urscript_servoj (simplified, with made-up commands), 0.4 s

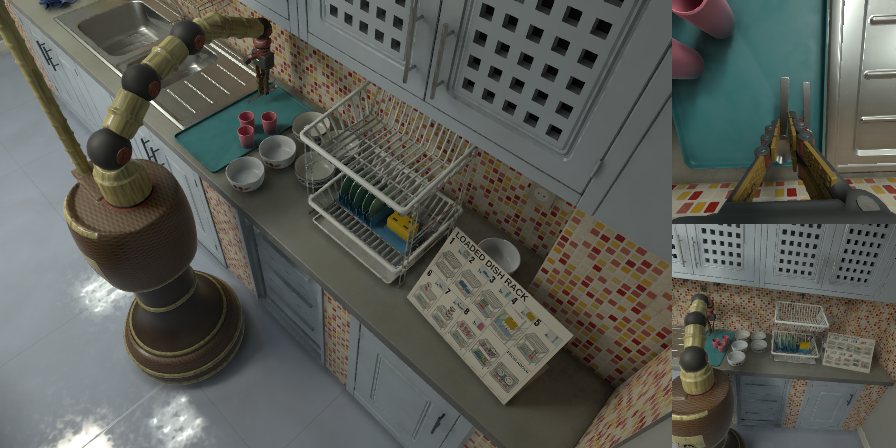R joints -15 57 13 48 1 66 15, 780 210 63, -9 0 -100, 1 100 0, 13. Torso joints 267. Base. Camera -260 -1282 1424, 43 44 -79, 71 -70 0
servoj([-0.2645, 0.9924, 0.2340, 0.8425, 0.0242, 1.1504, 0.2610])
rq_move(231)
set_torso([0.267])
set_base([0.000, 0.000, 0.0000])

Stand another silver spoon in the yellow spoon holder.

servoj([-0.2646, 0.9908, 0.2262, 0.8371, 0.0242, 1.1692, 0.2615])
rq_move(254)
set_base([0.000, 0.000, 0.0003])
